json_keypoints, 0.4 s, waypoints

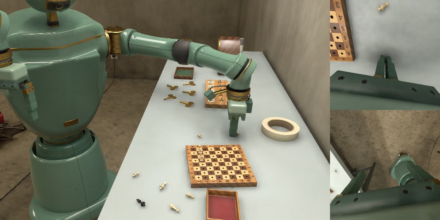R 486 -227 967, 0 0 -100, -77 -64 0, 110. L 712 335 812, 0 1 -100, -70 71 1, 5. Camera 1190 -291 1283, -71 53 -46, 60 80 -1
{"right": {"points": [485.7, -226.3, 1087.0, 535.3, -185.0, 966.8, 435.7, -268.5, 967.2]}, "left": {"points": [712.3, 334.1, 932.3, 703.1, 343.9, 812.4, 720.4, 326.1, 812.1]}}

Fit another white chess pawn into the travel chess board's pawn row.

{"left": {"points": [712.2, 334.2, 953.6, 702.9, 339.9, 833.7, 717.8, 326.6, 833.5]}}
